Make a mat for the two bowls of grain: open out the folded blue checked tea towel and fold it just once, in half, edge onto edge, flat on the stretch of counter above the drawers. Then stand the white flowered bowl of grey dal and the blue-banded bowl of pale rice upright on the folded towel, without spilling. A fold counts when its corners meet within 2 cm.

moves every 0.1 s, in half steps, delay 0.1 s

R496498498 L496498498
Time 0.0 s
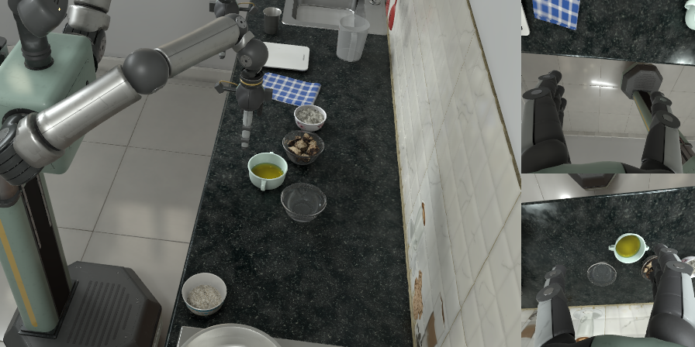C545 R508768569500600500512500599126t500425645i523574647m500574647r477574647e448694522 L489764670500600501489501401126t500576645i523426647m500426647r477426647e414675671

Rt500498499i500503499m500503499r500503499
Rt500490494i500510495m500510495r500510495
Rt500481487i500520489m500520489r500520489
Rt500476482i500524484m500524484r500524484
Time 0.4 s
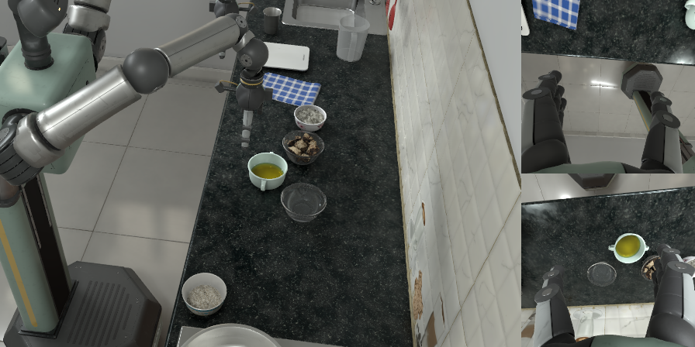C545 R508768569500600500512500599126t500420643i523579644m500579644r477579644e448695523 L489764670499600501489501401126t500576645i523426647m500426647r477426647e414675671

Rt500480484i500520486m500520486r500520486
hold
hold
hold
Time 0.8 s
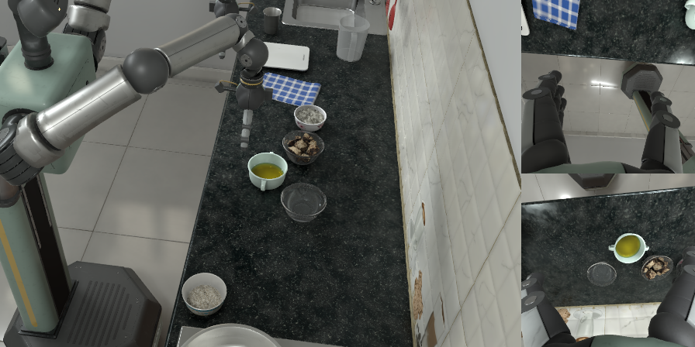C545 R508768569500600500512500599126t500399627i523602629m500602629r477602629e448695523 L489764670499600501489501401126t500576645i523426647m500426647r477426647e414675671

R496502498501498498500t500501500
R501512503502486496500t500502501i500499500m500499500r500499500
R505522507505472496500t500506504i500497502m500497502r500497502e502500492
R509528509506466494500t500501502i500497502m500497502r500497502e503500490
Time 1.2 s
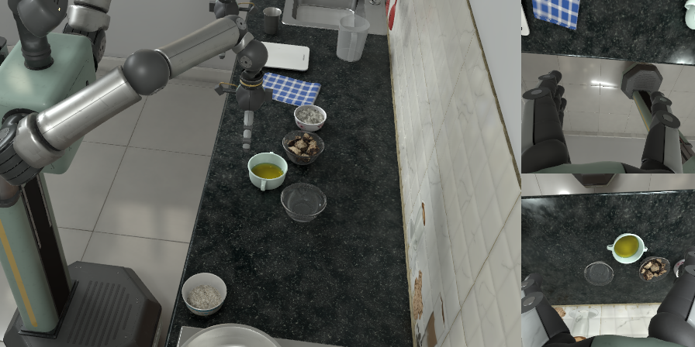C545 R509770570502600501505499600126t500400626i523602629m500601629r477601629e448695522 L489764670499600501489501401126t500576645i523426647m500426647r477426647e414675671

R510528510504464493500t500506505i500497503m500497503r500497503
R509530512505464491500t500498499i500499500m500499500r500499500
R509530512507464492500t500502501i500496502m500496502r500496502
R509528512506464494500t500506504i500498501m500498501r500498501
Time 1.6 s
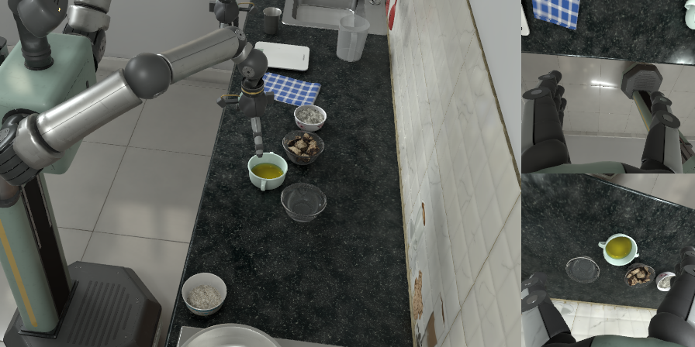C545 R512777573506600506477496597126t500402629i523598631m500598631r477598631e449695519 L489764670499600501489501401126t500576645i523426647m500426647r477426647e414675671

R509528512506464494500t500519512i500492506m500492506r500492506
R509530512507464492500t500500501i500497501m500497501r500497501
R510530510507466492500t500498499i500498501m500498501r500498501
R510528510507466492500t500510505i500492504m500492504r500492504
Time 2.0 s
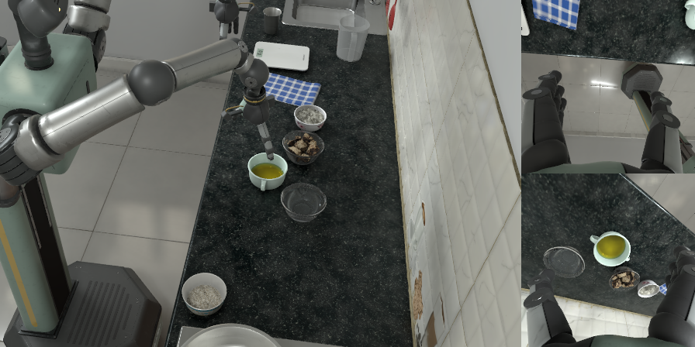C545 R515784576508599511452494587126t500410635i523592635m500592635r477592635e451698517 L489764670499600501489501401126t500576645i523426647m500426647r477426647e414675671

R509528512504464493500t500500501i500499500m500499500r500499500
R509530512504464493500t500499500
R511528513507464492500t500505503i500496502m500496502r500496502
R512528511507466492500t500499500i500499501m500499501r500499501
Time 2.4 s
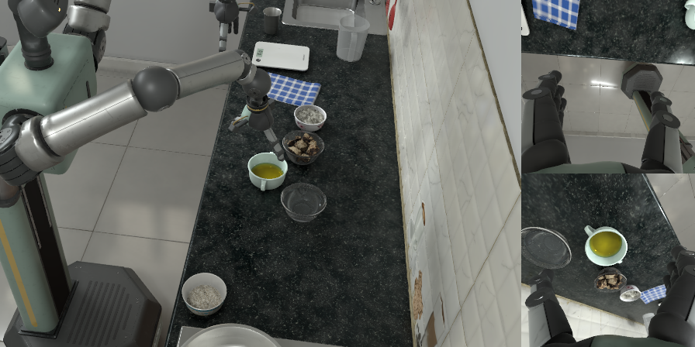C545 R518790579509598517430494571126t500410635i523591635m500591635r477591635e453701516 L489764670499600501489501401126t500576645i523426647m500426647r477426647e414675671

R510528510506466494500t500503502i500499501m500499501r500499501
R509528512506464494500t500516508i500492504m500492504r500492504
R509528512507464492500t500501501i500498502m500498502r500498502
R509530512505464491500t500499500i500501500m500501500r500501500e513538505
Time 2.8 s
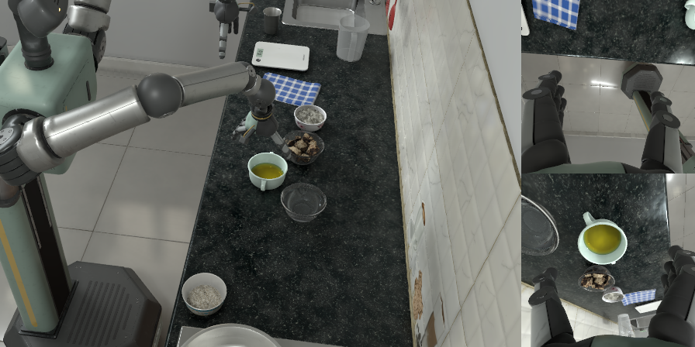C545 R521797582509597524413496549126t500418640i523585639m500585639r477585639e455706516 L489764669499600501489501401126t500576645i523426647m500426647r477426647e414675671

R509528512504466493500t500507503i500496502m500496502r500496502e513544509
R509528512506466494500t500498499i500499501m500499501r500499501
R510524510506470494500t500504502i500498501m500498501r500498501
R503514506503482495500t500513505i500494503m500494503r500494503
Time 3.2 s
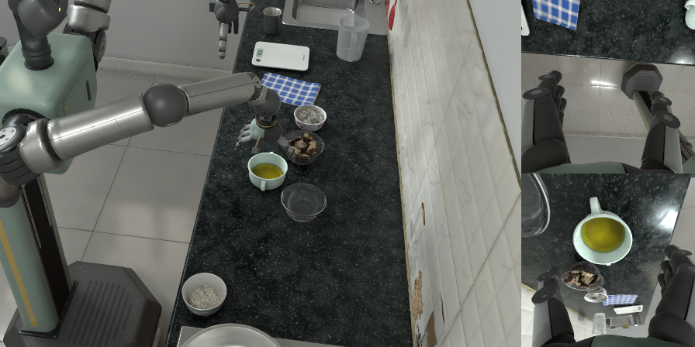C545 R524804585507595529403499525126t500419641i523584640m500584640r477584640e458713517 L489764670499600501489501401126t500576645i523426647m500426647r477426647e414675671

R500502500t500496498i500499501m500499501r500499501
Rt500503502i500498501m500498501r500498501
Rt500490495i500503499m500503499r500503499
hold
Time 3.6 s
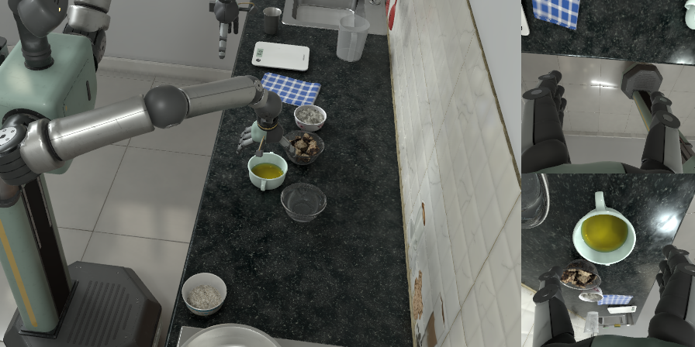C545 R524805586507595530402501520126t500421642i523582641m500582641r477582641e458715518 L489764670499600501489501401126t500576645i523426647m500426647r477426647e413675671

Rt500494497
R495498497
hold
R496496495
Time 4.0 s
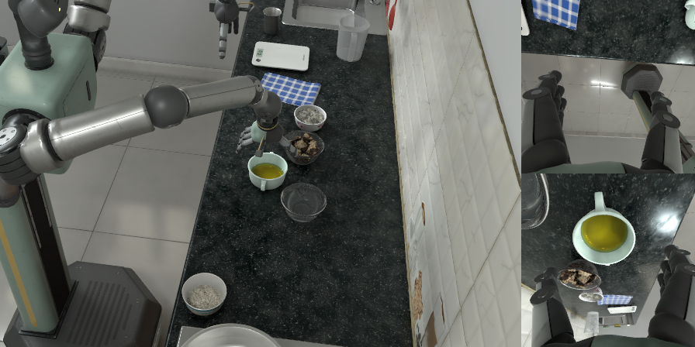C545 R524805586507595530402500520126t500415639i523584641m500584641r477584641e458714518 L489764670499600501489501401126t500576645i523426647m500426647r477426647e414675671

hold
hold
hold
R500516500
R502534501
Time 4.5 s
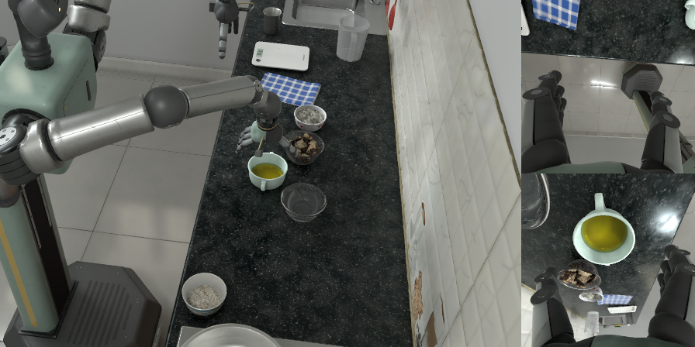C545 R524804586507595530402500521126t500415639i523584641m500584641r477584641e458714517 L489764670499600501489501401126t500576645i523426647m500426647r477426647e414675671

R504550502e509556516
R505556503
R502554501
R499542497t500502501i500499501m500499501r500499501
